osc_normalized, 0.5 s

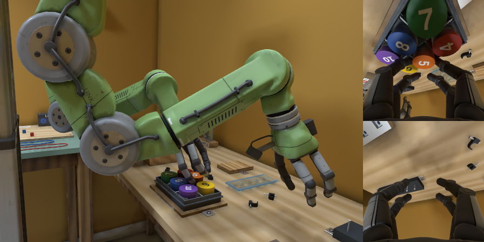R 455 -330 102, 41 -15 -90, 33 94 0, 55, tips 19 -36 147, 18 35 147, -18 35 146, -18 -35 146. L 351 -87 63, 35 -32 -88, 68 73 0, 41, tips 18 29 147, 18 -28 147, -18 -16 144, -18 16 144. Base. Camera -37 -668 333, 48 86 -19, 88 -48 4

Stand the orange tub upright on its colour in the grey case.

[0.000, 0.000, 0.000, 0.000, 0.000, 0.000, 0.13, 0.000, 0.000, 0.000, 0.000, 0.000, 0.000, 0.000, 0.000, 0.000, 0.000, 0.000, 0.000, -0.002, -0.002, -0.031, 0.000, 0.000, 0.000, 0.32, 0.000, 0.061, 0.013, 0.000, -0.081, 0.019, 0.000, 0.010, -0.001, 0.000, -0.008, -0.001, 0.000, 0.000, 0.000]
